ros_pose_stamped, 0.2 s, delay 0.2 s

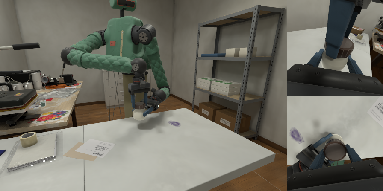R 557 429 870, 0 0 -100, 82 -57 0, 65. L 559 429 822, 94 -22 -24, -23 -97 0, 70. Camera 1238 801 1134, -86 -44 -26, -45 89 -2
right_pose: {position: {x: 0.5572, y: 0.4287, z: 0.8701}, orientation: {x: 0.886, y: 0.463, z: -0.001, w: 0.002}}
right_gripper: {position: 0.0647}
left_pose: {position: {x: 0.5591, y: 0.4288, z: 0.8223}, orientation: {x: 0.783, y: -0.090, z: 0.611, w: 0.070}}
left_gripper: {position: 0.0697}

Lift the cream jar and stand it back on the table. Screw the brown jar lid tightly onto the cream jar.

right_pose: {position: {x: 0.5572, y: 0.4294, z: 0.8602}, orientation: {x: 0.886, y: 0.463, z: 0.000, w: 0.002}}
right_gripper: {position: 0.0500}
left_pose: {position: {x: 0.5591, y: 0.4288, z: 0.8224}, orientation: {x: 0.783, y: -0.090, z: 0.611, w: 0.070}}
left_gripper: {position: 0.0561}
